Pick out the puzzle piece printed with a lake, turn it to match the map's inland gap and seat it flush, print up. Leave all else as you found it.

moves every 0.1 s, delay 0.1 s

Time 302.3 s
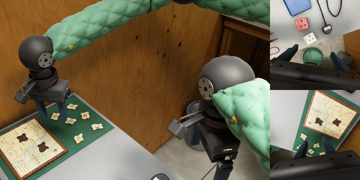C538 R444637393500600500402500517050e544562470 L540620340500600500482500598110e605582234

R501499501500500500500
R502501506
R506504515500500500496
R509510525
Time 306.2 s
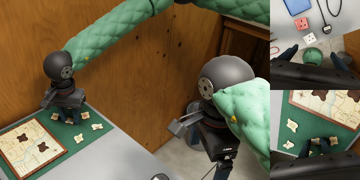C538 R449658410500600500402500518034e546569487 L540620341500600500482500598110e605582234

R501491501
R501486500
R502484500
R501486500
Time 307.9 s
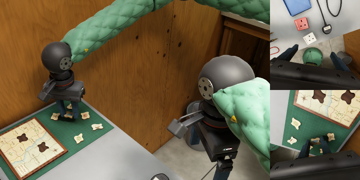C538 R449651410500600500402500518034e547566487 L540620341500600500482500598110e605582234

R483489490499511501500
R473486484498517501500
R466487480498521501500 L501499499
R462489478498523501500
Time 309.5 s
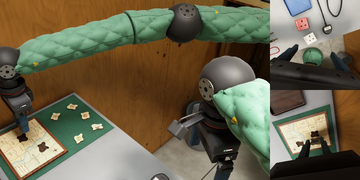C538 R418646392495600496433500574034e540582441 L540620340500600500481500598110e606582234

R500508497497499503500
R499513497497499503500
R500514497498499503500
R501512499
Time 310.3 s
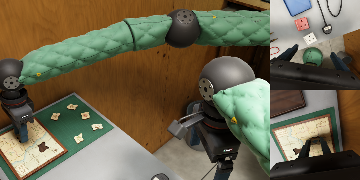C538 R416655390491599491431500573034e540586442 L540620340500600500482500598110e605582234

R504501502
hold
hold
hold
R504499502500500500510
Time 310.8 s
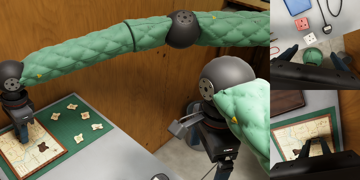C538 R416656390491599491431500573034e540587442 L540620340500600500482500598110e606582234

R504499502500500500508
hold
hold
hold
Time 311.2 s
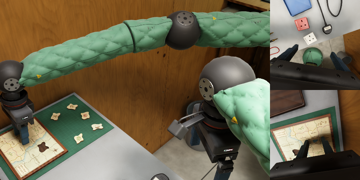C538 R416656390491599491431500573042e540587441 L540620340500600500482500598110e606582234

R505496502
R504493502500500500471
R502493501
R503496499
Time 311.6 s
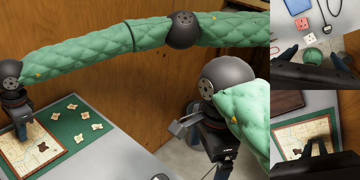C538 R416655390491599491431500573021e540587441 L540620340500600500482500598110e606582234

R505500499
R506501502
R507502503
R508502503
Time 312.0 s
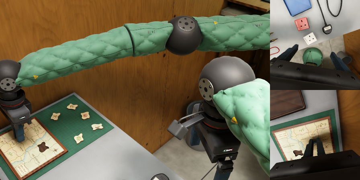C538 R414655389491599491431500573013e540589436 L540620340500600500482500598110e605582234

R507502502
R506501502
hold
R507501502499500500500
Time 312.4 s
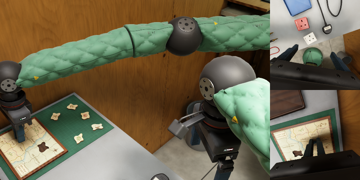C538 R415656389491599491431500573013e540590436 L540619340500600500482500598110e606582234

hold
hold
R508493503500500500516
R509483505501500500540
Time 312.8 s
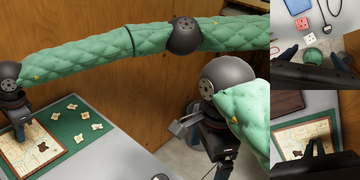C538 R415656389491599491431501573013e540590436 L540620340500600500482500598110e605582234

R511471509502500499540
R515465511502500498540
R518464514503500497540e501485500
R518467517504500496532
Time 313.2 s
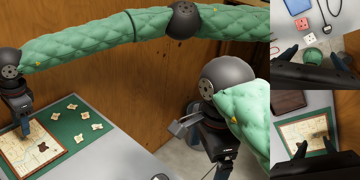C538 R418645393493600494431500573063e540581445 L540620340500600500482500598110e605582234

R518470515504500496500
R517476515503500496500
R514482513502500497500
R510487510502500497500
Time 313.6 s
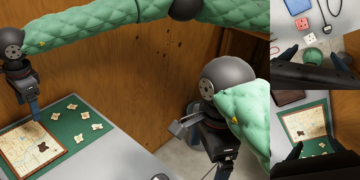C538 R425634399498600499431500573086e542570453 L540620340500600500481500598110e606582234

R506494505
hold
hold
hold
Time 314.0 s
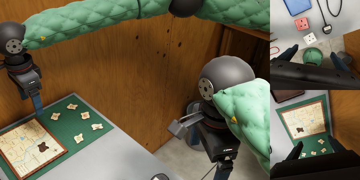C538 R426632400500600500431500573086e542567455 L540620340500600500482500598110e605582234

hold
hold
R502498501
hold
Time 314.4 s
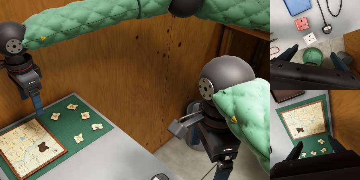C538 R426632400500600500431500573086e542567455 L540620340500600500482500598110e605582234

hold
hold
hold
hold
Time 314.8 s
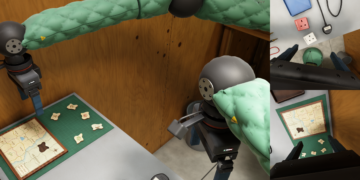C538 R426632400500600500431500573086e542567455 L540620340500600500482500598110e606582234

done
